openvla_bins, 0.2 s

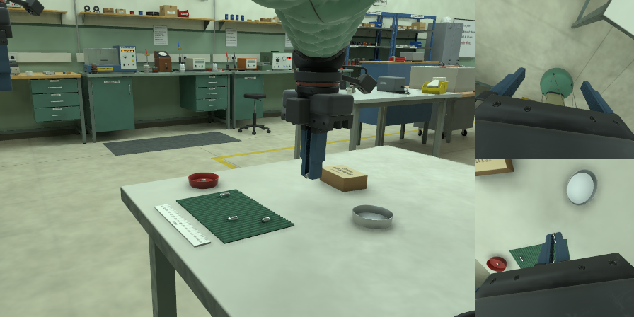R 116 18 612, -1 97 26, 50 23 -84, 7. L -429 -137 692, -1 97 26, 66 20 -72, 110. Camera 250, 1 -97 -26

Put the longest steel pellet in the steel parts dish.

164 137 119 128 128 128 0 128 128 128 128 128 128 255
